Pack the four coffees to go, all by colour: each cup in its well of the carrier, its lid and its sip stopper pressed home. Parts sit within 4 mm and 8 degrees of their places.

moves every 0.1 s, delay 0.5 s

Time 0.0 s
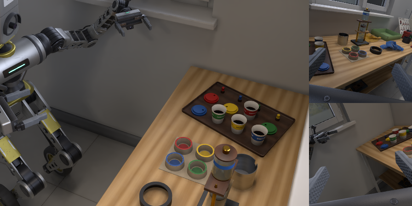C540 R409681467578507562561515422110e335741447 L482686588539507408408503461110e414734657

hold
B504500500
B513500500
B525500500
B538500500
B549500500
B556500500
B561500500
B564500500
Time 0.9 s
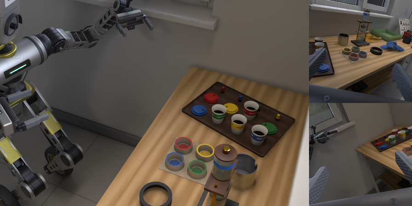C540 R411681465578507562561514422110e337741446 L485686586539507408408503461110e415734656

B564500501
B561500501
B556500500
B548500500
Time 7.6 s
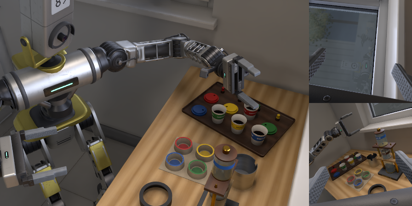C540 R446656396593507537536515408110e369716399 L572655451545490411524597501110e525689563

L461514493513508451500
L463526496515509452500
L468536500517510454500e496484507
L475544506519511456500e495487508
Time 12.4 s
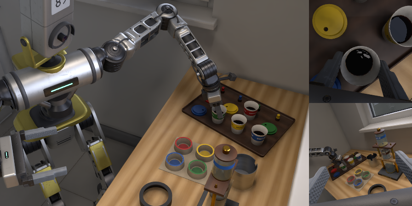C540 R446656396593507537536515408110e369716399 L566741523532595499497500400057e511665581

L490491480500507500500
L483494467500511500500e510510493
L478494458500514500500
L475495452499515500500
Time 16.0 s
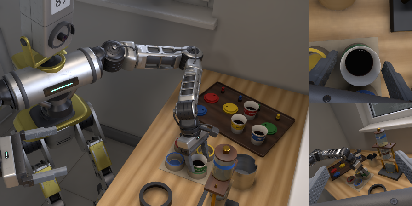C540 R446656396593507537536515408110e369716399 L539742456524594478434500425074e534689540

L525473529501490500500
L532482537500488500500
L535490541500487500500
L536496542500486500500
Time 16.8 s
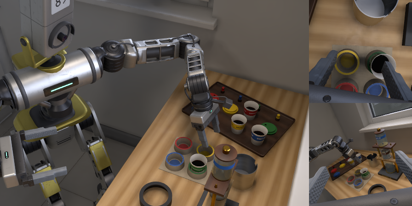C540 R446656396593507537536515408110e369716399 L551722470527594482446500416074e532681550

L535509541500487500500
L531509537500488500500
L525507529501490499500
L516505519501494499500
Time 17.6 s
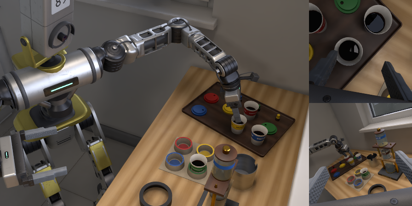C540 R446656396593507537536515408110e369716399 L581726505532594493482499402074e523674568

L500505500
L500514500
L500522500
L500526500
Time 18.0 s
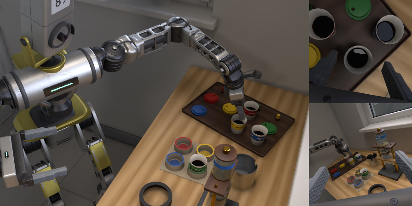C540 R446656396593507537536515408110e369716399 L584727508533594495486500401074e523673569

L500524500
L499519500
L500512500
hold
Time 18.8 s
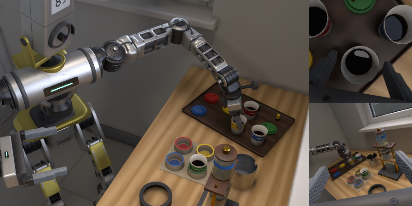C540 R446656396593507537536515408110e369716399 L584740508533594495486500401074e523674568

hold
hold
L500500500500500500497
hold
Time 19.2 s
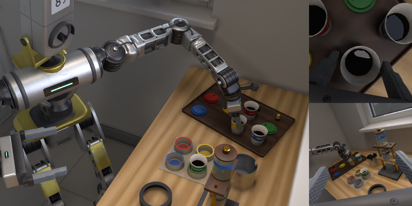C540 R446656396593507537536515408110e369716399 L584741508533594495486500401058e523674568

hold
L500490500
L499482499
L493483495500503500500
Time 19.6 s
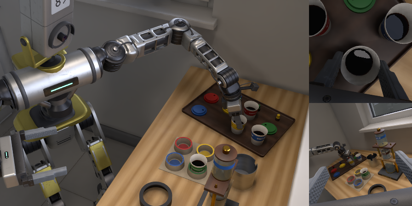C540 R446656396593507537536515408110e369716399 L584741508533594495486500401058e523674568

L486490490500505500500
L476493483500508500500
L468494478500511500500e499501503
L462494474500513500500e500502501
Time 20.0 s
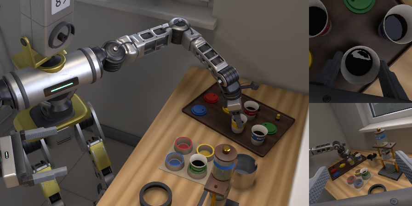C540 R446656396593507537536515408110e369716399 L584738508533594495486500401057e523674568

L459494472500514500500e501502499
L458494471500514500500e503503496
L459495472500514500500
L461495473500514500500
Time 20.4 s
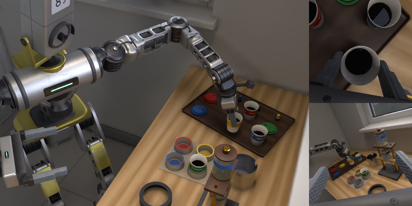C540 R446656396593507537536515408110e369716399 L576734503532594492477500403057e523673569

L464496475500512501500
L471497480500509501500
L480498486500507500500
L489499493500504500500
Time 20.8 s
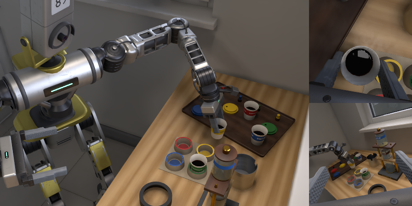C540 R446656396593507537536515408110e369716399 L558731491531594486458500409057e523674569

hold
hold
hold
L509503493
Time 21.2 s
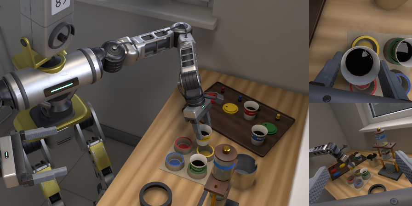C540 R446656396593507537536515408110e369716398 L544729481528594481443500418057e526677564

L517508488
L515517489
L508523494
L503523498
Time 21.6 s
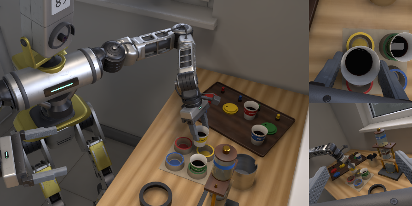C540 R446656396593507537536515408110e369716398 L543729480527594481442500419057e527677563

L501519500
L500511500
hold
hold
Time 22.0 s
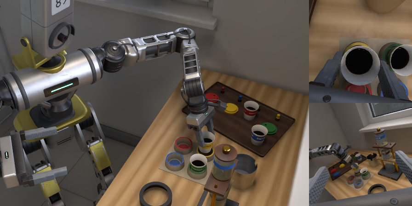C540 R446656396593507537536515408110e369716398 L548734476527594481442500419057e529680559

L500500500500500500517
hold
hold
hold
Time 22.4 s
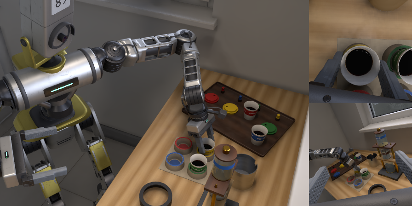C540 R446656396593507537536515408110e369716398 L548741476527594481442500419057e529681558

L500498500
L500488500
L501477501
L509471503500498500500
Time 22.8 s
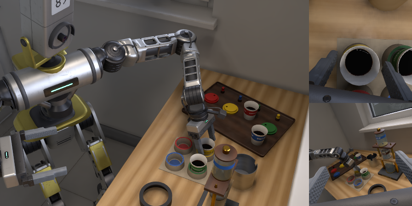C540 R446656396593507537536515408110e369716399 L548741476527594481442500419074e529681558

L519471506500496501500
L532477511500493501500
L543485514501491501500
L548491515501490502500
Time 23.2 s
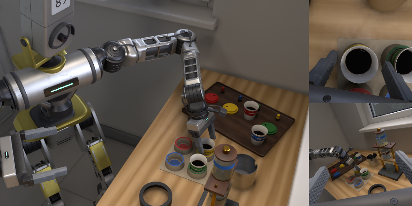C540 R446656396593507537536515408110e369716398 L548737476527594480442500419074e529681558

L549496515501489502500e504500493
L549499516500489501500e505499492
L549501517501489500500
L549503516501489501500
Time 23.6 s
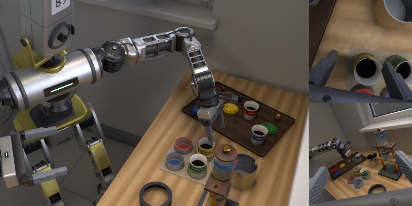C540 R446656396593507537536515408110e369716398 L559727479528595483448500414074e528679559

L547504515501490501500
L539504513501492500500
L529504509501494500500
L516502505500496499500
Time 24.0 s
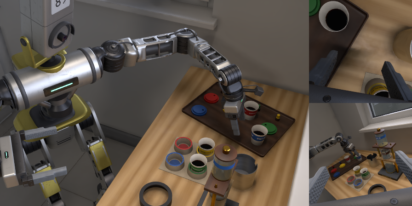C540 R446656396593507537536515408110e369716399 L580725486527595488462499407074e530679556

hold
hold
hold
L500510500
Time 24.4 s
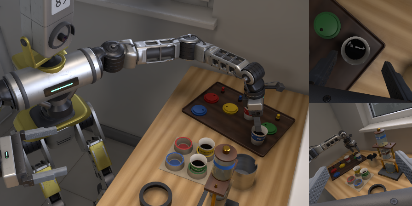C540 R446656396593507537536515408110e369716399 L598726492526596493475500403074e533681549

L499520500
L499526500
L500526500
L500522500
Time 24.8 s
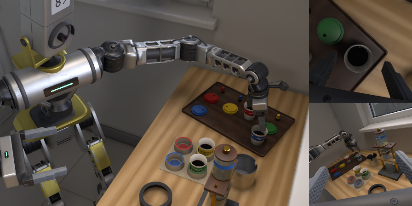C540 R446656396593507537536515408110e369716399 L600727493527596493478500403074e533682546

L500516500
L500508500
hold
hold
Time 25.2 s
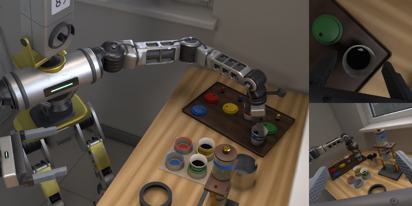C540 R446656396593507537536515408110e369716399 L600735493527596494478500403074e533683547

L499500500500500500481
hold
L500500500
hold
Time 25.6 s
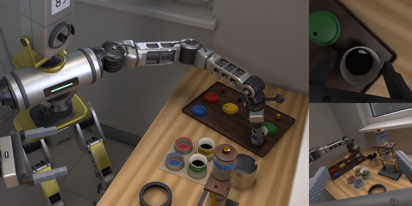C540 R446656396593507537536515408110e369716399 L600741493527596493478500403074e533685547

hold
hold
L500490500
L499480500
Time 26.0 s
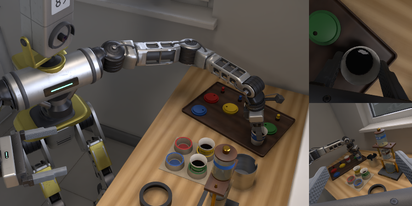C540 R446656396593507537536515408110e369716399 L600741493527596493478500403057e533685547

L492474498500502500500
L481474495500504500500
L468476491500506500500
L457480488500508500500
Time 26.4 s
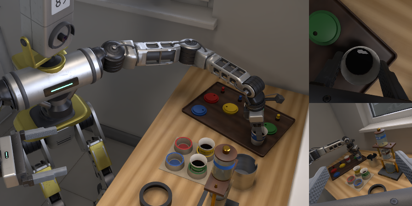C540 R446656396593507537536515408110e369716399 L600741493527596493478500403057e533685547

L450485487500510501500
L448489487500510501500
L447492486500510501500
L447494486500510501500
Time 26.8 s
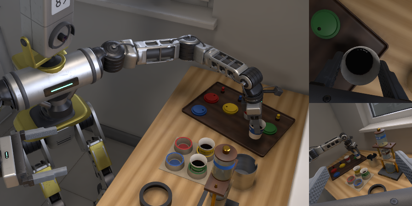C540 R446656396593507537536515408110e369716399 L595730492527596492474500404057e532682549

L447496486500511500500
L447498486500511500500
L447500486500510501500
L446501485500510501500
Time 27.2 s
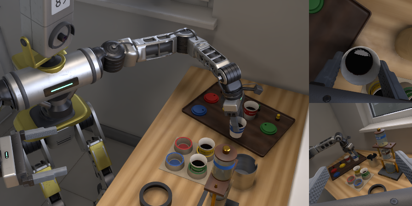C540 R446656396593507537536515408110e369716399 L573724486526596488460500408057e530679557

L446503485500511501500
L447505486500511501500
L450508487500510501500e508504482
L454510488500509500500
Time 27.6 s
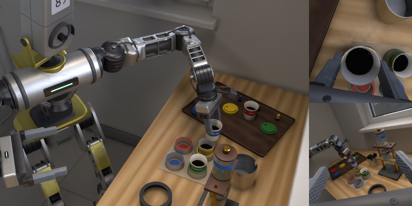C540 R446656396593507537536515408110e369716399 L551722480524596485446500416057e528678560

L466512491500506500500
L479515495500504501500
L490510497
hold
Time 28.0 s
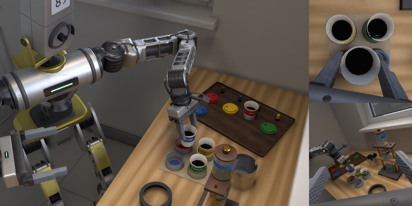C540 R446656396593507537536515408110e369716399 L528724474521596481434500425057e530680555

hold
hold
L508504493
L515509486
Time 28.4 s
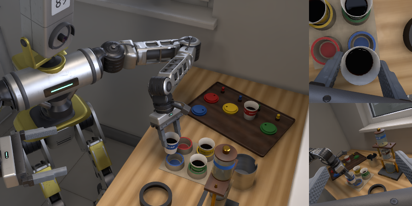C540 R446656396593507537536515408110e369716398 L515729470519596479428500431057e533683548

L513517487
L507522492
L503523497
L501519499
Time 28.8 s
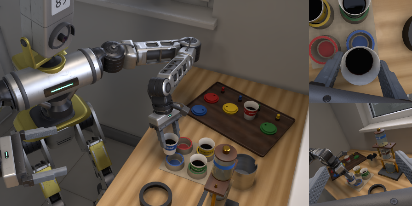C540 R446656396593507537536515408110e369716398 L515729470519596479428499431057e533683547

L500511500
hold
hold
hold
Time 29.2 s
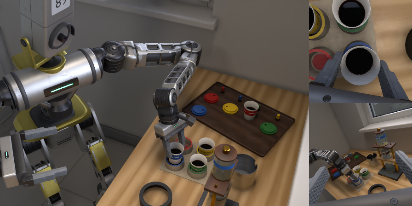C540 R446656396593507537536515408110e369716398 L520737465519596480428499431057e534686545

L500500500500500500517
hold
hold
hold
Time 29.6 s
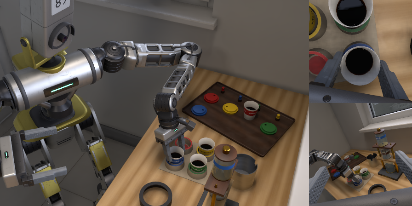C540 R446656396593507537536515408110e369716398 L520741465519596479428499431057e533687545

L500494500
L500483500
L505474505500499500500
L516472513500496500500
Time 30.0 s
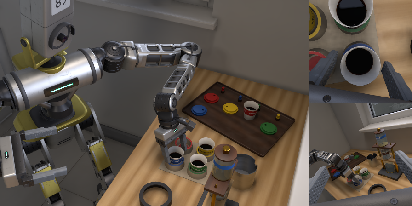C540 R446656396593507537536515408110e369716398 L520741465519596479428499431074e533687545

L528476522500492499500
L539482529500488499500
L544488534500487500500
L546493536500486500500
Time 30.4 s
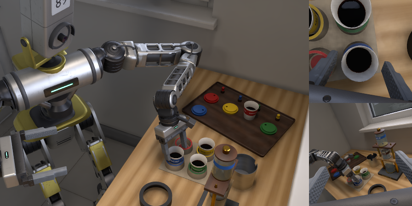C540 R446656396593507537536515408110e369716398 L520736465519596479428499431074e533686545

L546496536500486499500
L546497536500486499500
L546498536500487499500
L546499536500487499500
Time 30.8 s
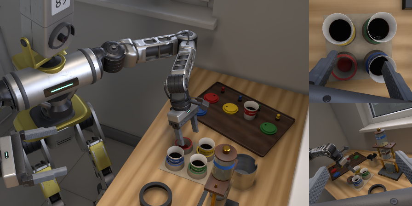C540 R446656396593507537536515408110e369716398 L533727476522596482438500422074e530680555

L546500536500486499500
L546501536500486499500
L546501536500486499500
L546502536500486499500
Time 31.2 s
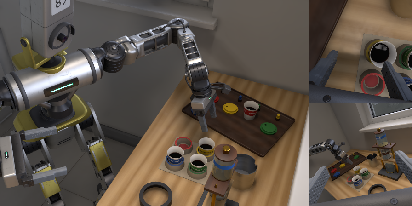C540 R446656396593507537536515408110e369716398 L553725491526596487455500411074e523674568

L546502536500486498500
L545503536500487498500
L541503532500488499500
L534503525500490499500
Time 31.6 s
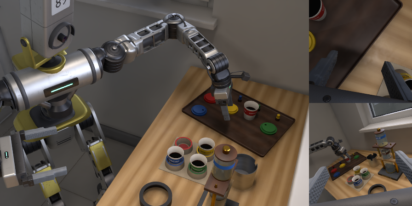C540 R446656396593507537536515408110e369716398 L573725507529595492474500403074e519672573

L522502516500493499500
L509500507
hold
hold
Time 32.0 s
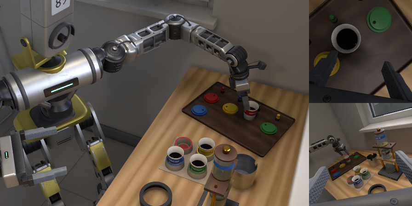C540 R446656396593507537536515408110e369716398 L592726523531595498494500400074e520672572

hold
L500510499
L499519499
L499525499
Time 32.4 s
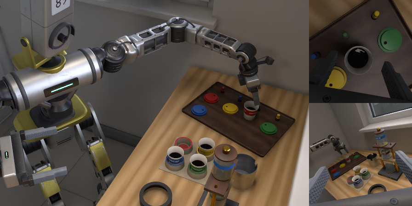C540 R446656396593507537536515408110e369716398 L600727529532595500503499400074e522674569

L499526500
L500522500
L500516500
hold
